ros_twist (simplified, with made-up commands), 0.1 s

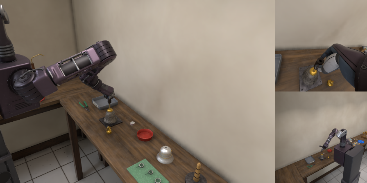R 495 -70 168, 25 23 -94, 67 -74 0, 7, tips 13 25 104, 13 53 105, 5 37 57, -8 34 51, -17 33 46. Base. Camera -146 -967 768, 62 64 -46, 72 -69 1

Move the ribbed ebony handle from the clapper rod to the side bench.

twist: {linear: {x: -0.005, y: -0.016, z: 0.114}, angular: {x: 0.00, y: 0.00, z: 0.00}}
gripper: {position: 0.000}
thumb: {thumb_x: 0.000, thumb_y: 0.000, thumb_z: 0.000}
index: {index_x: 0.000, index_y: 0.000, index_z: 0.000}
middle: {middle_x: 0.001, middle_y: 0.000, middle_z: -0.015}
ring: {ring_x: 0.002, ring_y: -0.002, ring_z: -0.021}
little: {little_x: 0.000, little_y: 0.000, little_z: -0.011}
cmd_vel: {linear: {x: 0.000, y: 0.000}, angular: {z: 0.00}}
